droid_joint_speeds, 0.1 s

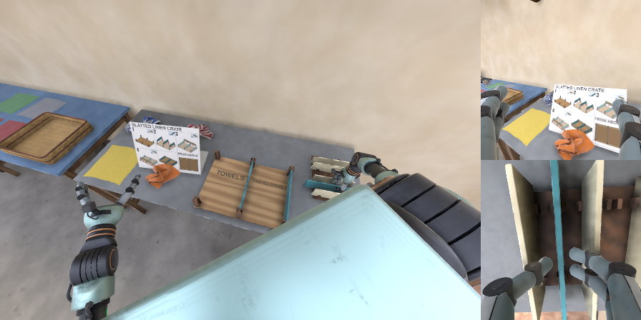R joints -8 52 44 68 -58 -4, 251 -687 92, 0 0 -100, 78 -62 0, 21, tips 0 -19 145, 12 19 147, -12 19 147. L joints -25 15 128 1 -15 92, 509 249 434, 99 -11 -5, -11 -98 -17, 126, tips 0 75 145, 12 -74 147, -12 -74 147. Torso joints 931. Base. Head -25 55. Camera 116 -31 903, 52 -24 -82, -42 -91 0

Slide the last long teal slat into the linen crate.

[0.34, -0.17, -0.43, -0.21, 0.06, -0.23, 0.83, 0.000, 0.000, 0.000, 0.000, 0.000, 0.000, 0.000, 0.000, 0.000, 0.00, 0.00, 0.00, 0.00, 0.00, 0.00, 0.00, 0.000, 0.000, 0.000, 0.000, 0.000, 0.000, 0.000, 0.000, 0.000, 0.000, 0.000, 0.000, 0.00, 0.00, 0.00]
